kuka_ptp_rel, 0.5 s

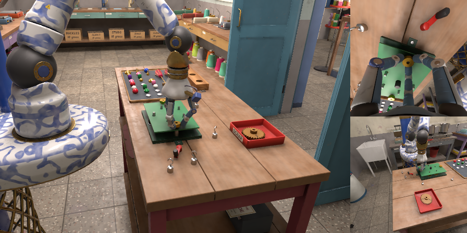R joints -37 29 -45 123 32 40 161, 434 -3 908, 0 1 -100, -98 18 0, 23, tips 0 -20 146, 15 10 146, -17 10 147. Torso joints 543. Base. Camera 219 -740 1300, 25 87 -44, 96 -27 2

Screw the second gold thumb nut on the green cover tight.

PTP_REL {A1 9.68, A2 -3.81, A3 12.31, A4 0.03, A5 -9.96, A6 -2.70, A7 -43.82}
GRIP(38.1)
SET_thumb({thumb_x 0.0, thumb_y -7.1, thumb_z 0.4})
SET_index({index_x 6.9, index_y 4.2, index_z 0.1})
SET_middle({middle_x -6.9, middle_y 4.7, middle_z 0.0})
